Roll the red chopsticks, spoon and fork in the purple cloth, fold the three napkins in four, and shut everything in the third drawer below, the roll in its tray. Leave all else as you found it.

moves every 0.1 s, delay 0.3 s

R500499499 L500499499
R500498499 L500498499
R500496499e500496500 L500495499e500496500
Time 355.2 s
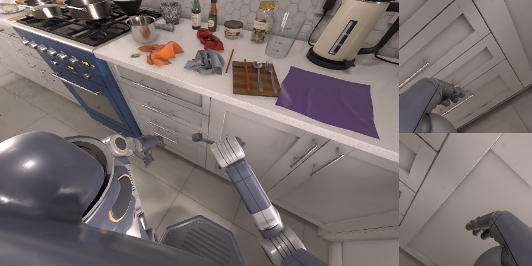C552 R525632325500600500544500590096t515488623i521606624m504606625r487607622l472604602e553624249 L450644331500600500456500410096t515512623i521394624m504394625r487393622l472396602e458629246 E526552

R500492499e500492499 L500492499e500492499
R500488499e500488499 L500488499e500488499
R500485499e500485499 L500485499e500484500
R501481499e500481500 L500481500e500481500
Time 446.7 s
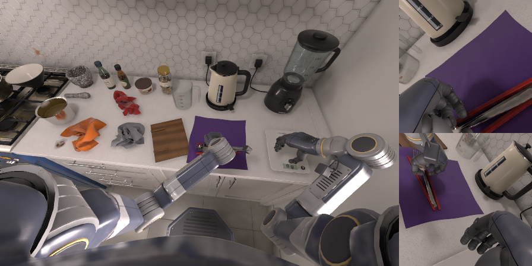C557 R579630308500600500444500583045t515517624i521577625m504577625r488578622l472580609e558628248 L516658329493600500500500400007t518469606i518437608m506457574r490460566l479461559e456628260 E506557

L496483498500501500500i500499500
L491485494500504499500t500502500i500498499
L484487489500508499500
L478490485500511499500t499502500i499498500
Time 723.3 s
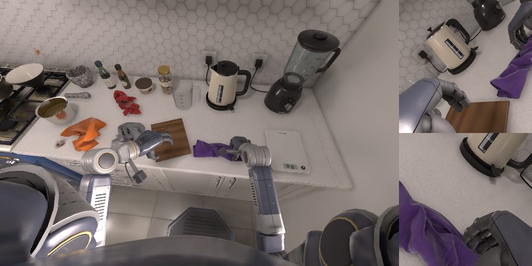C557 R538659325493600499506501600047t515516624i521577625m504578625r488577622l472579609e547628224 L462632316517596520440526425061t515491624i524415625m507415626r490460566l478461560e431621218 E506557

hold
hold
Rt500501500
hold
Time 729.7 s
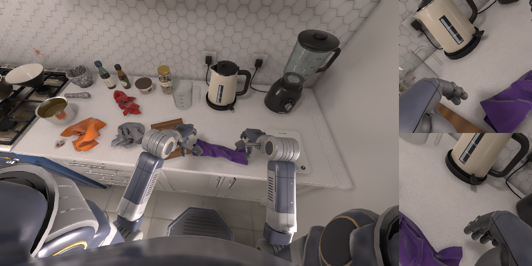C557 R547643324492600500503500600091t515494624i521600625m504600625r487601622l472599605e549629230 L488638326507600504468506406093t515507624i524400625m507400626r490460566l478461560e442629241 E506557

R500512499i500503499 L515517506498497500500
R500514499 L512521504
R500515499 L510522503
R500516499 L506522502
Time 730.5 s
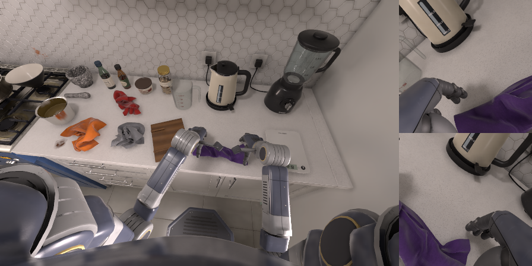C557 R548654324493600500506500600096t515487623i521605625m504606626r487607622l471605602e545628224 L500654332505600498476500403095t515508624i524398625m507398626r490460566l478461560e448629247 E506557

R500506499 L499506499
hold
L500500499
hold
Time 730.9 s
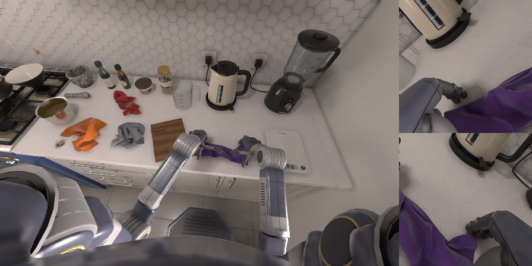C557 R548658324493600500506500600096t515487623i521605625m504606626r487607622l471605602e544628223 L501658332505600498476500403095t515508624i524398625m507398626r490460566l478461560e447629247 E506557

hold
Rt501502501i500499501r500494500l501496502 Lt500499500
Rt501506502i500497501m500498500r500493500l501495503 Lt500494502i500503501m499502500r500500499l501500499
Rt500501500i500499500m500500499r500497500l500498501 Lt500499500i500501500m499500500r500500501l501500500
Rt500501500m500498500r500502500l500501499 Lt500496501i500502501m500502500r500500499l500500499
Lt500501500i500499500r500500501l500500501
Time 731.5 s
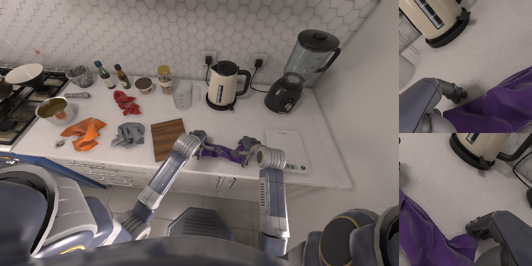C557 R548659324493600500506500600096t515488623i521604625m504606626r487603622l472602603e544628223 L501659332505600499476500403094t515507624i524398625m507398626r490460566l478461560e447629246 E506557

Lt500499500i499500500m500501500l501500500
R500500498t500502501i500497501r500496500l499500500 L499500499500499500500t500502499i500499499l501500500
Rt500506502i500495501m500499500r500494500l499499501 Lt500499499i500502499m500502499
R499500498t500508502i500494501m500498500 Lt500497500i500503500m500504500
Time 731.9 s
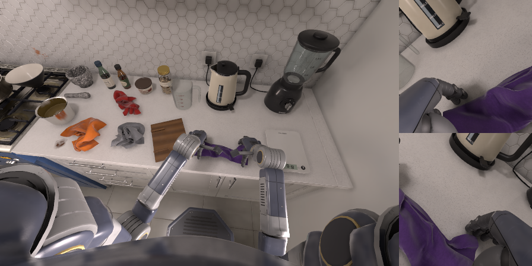C557 R548659324493600500506500600096t515490624i521603625m504604625r487604622l473599605e544628223 L501659332505600499476500403090t515505625i524399626m506400626r490460566l479461560e447629246 E506557

R499499498 L500499498t500497500i500505500m500504500
R499499497t500504501r500499500 Lt500495501i500502501r500500499
Rt500503500i500499500m500498500r500498500l500499501 Lt500499500i500501500r500499500
Ri500499500 Lt500497500i500504500m500505500
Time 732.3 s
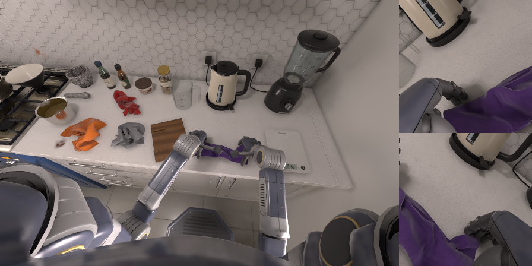C557 R548659323493600500506500600088t515497626i521597626m504603625r487598622l472598606e544628222 L500659331505600499477500403086t515503625i523402625m506403625r490460566l479461559e447629246 E506557

R500499498501501500500 Li500503499
Rt500501500i500498500m500499500r500498500l500499500 Lt500497500i500503500m500505500
R500500498500500500500m500498500 L500499498t500497500i500504500m500503500
R500500497t500501500 Li500505500m500504500
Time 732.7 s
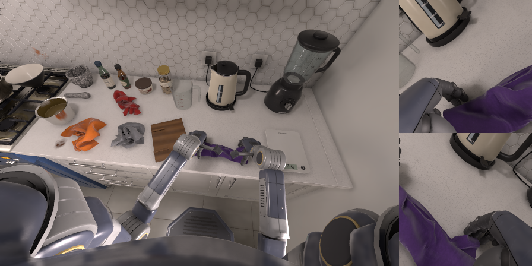C557 R548659323493600500506500600082t515501626i521596626m504601625r487596622l472596607e544627222 L500659331505600499477500403078t515500625i523406626m506407625r490459566l479461559e446629246 E506557

Rt500501500i500499500r500499500 Lt500497500
R499499498t500501500m500499500 Li500504500m500504500
R499500498t500501500i500499500r500499500l499503499 Lt500497500i500504500
R499500497m500499500r500499500 L499499498i500505500m500504500
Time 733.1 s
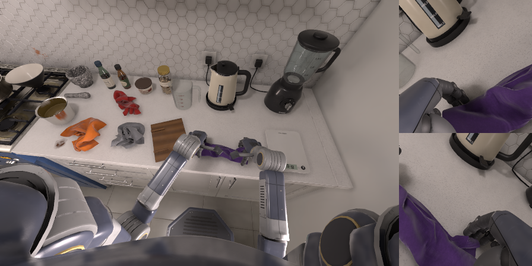C557 R548659322493600501506500600079t516502626i521594626m504599625r487594622l473592608e543627221 L500658331505600499477500403069t515496625i523412625m506412625r490459566l479461559e446629246 E506557

Rt500501500l500502499 Lt500497500
R500499498i500499500m500499500r500499500 Lt500497500i500505500m500505500
R500499498
R500499498r500499500 Lt500497500i500504500m500504500
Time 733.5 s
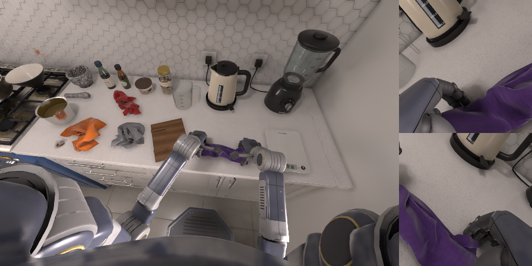C557 R547659321493600501506500600077t516503626i521593626m504599625r487594622l472594607e543627220 L500658331505600499477500403063t515494625i523416625m506416625r490459566l479461559e446629246 E506557

R500499498501500500500t500501499m500499500 Lt500497500
R499499497503500500500l500499501 Lt500497500i500504500m500504500
R499498497505500500500i500499500m500499500r500499500 L499499498t500497500i500502500r500500499
R499498497505500500500t499502500i500497500m500497500r500497500l500498501 Lt500493499i500504499m500504499r500500497l500500498
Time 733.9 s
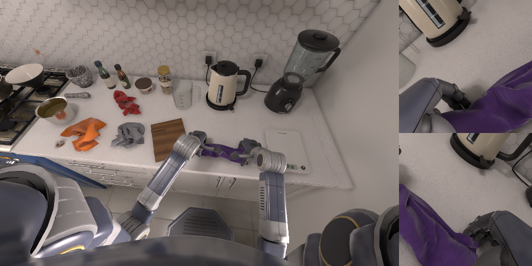C557 R547659321493600501506500600076t516504626i521592626m504598625r487593622l473594607e542627220 L500658331505600499477500403055t515490625i523420625m506421625r490459566l479461559e446629246 E506557

R499498497506500500500t499503500i500497500l500497501 L500499498t500493499i500504499m500504499
R500499497506500499500i500497500m500497500r500497500 L500499499t500494499i500505499m500504499r500500497l500500497
R500499497506500499500t500503500i500498500m500498500r500497500l500498501 L500498499t500495500i500505500m500504500r500500497
R500498497505500500500t500503500i500497500m500498500l500498501e489494490 Lt500495500i500505500m500504500r500500497l501499498
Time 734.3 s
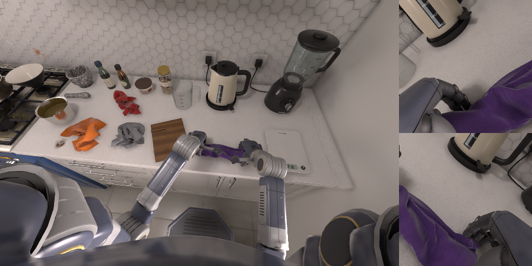C557 R547658321493599507506493600072t515506625i521590626m504596625r487591622l473593608e540625216 L500658331505600499477500403046t515485624i523424625m506425625r490459564l479461558e446629246 E506557

R500499497505500500500m500498500r500498500e490495492 Lt500495500i500504500r500500497l501499498
Rt500503500i500497500m500497500r500498500l500497500 L500500499t500495500i500505500m500504500r500500497l500499498
R500500498502500499500r500497500 Lt500494499r500499498l500500498
Rt500503500i500498500m500498500l500498500 Li500504500m500504499r500499498l500499498
